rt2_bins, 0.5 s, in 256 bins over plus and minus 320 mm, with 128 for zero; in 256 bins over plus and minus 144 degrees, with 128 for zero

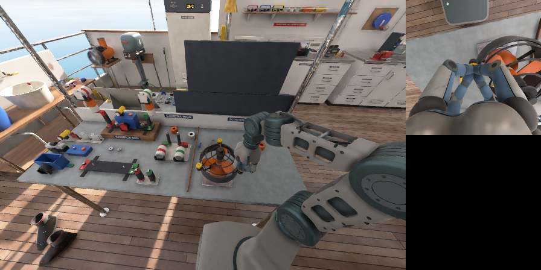R 390 49 182, 1 0 -100, 78 62 0, 4, tips 0 -11 155, 11 0 155, 0 11 155, -10 0 155. Base. Head 9 45. Camera 20 176 734, 70 11 -71, 16 -99 0

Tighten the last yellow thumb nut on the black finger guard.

0 128 128 128 128 128 71 252 128 127 128 129 128 129 128 130 129 126 128 129 128 128 128 128 128
